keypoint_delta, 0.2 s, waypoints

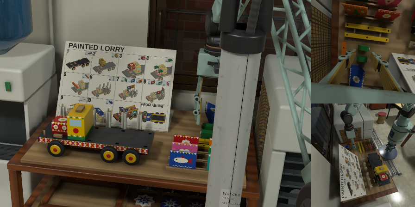R 219 678 1454, -2 100 -6, -99 -1 16, 63. Camera 756, 2 40 92, 100 -4 0

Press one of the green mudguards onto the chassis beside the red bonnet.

R500501500503499501503501501
